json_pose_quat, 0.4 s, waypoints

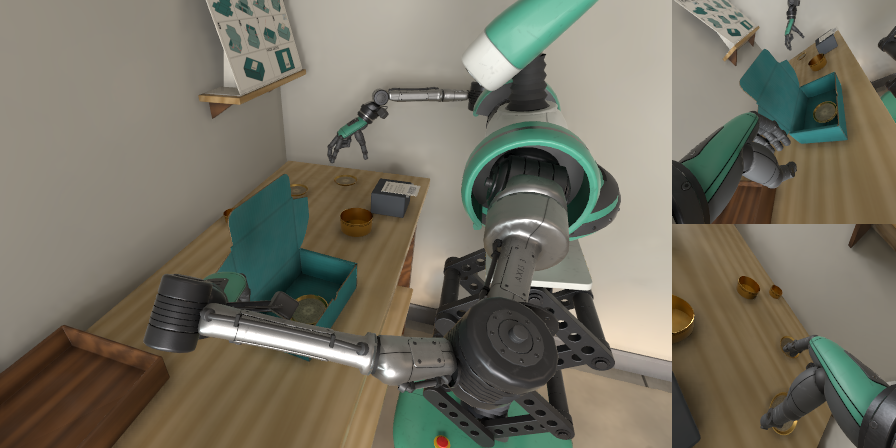R 526 -354 137, 1 2 -100, 87 50 1, 96, tips 15 -12 123, 24 106 124, 6 106 125, -10 40 66, -21 39 59. L 441 473 188, 8 -19 -98, -38 90 -21, 26, tips 15 -26 124, 21 -68 126, 4 -67 125, -12 -68 121, -27 -69 109. Base. Camera 156 818 628, 29 -80 -52, -94 -33 -1
{"right": {"position": [0.526, -0.354, 0.137], "rotation": [0.001, -0.502, -0.865, -0.009], "gripper": 0.096, "thumb": [0.015, -0.012, 0.123], "index": [0.024, 0.106, 0.124], "middle": [0.006, 0.106, 0.125], "ring": [-0.010, 0.040, 0.066], "little": [-0.021, 0.039, 0.059]}, "left": {"position": [0.441, 0.473, 0.188], "rotation": [0.022, -0.199, 0.974, -0.103], "gripper": 0.026, "thumb": [0.015, -0.026, 0.124], "index": [0.021, -0.068, 0.126], "middle": [0.004, -0.067, 0.125], "ring": [-0.012, -0.068, 0.121], "little": [-0.027, -0.069, 0.109]}, "base": [0.000, 0.000, 0.000]}

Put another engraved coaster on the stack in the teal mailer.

{"right": {"position": [0.565, -0.441, 0.127], "rotation": [-0.004, -0.529, -0.848, -0.009]}, "left": {"index": [0.021, -0.067, 0.125]}}
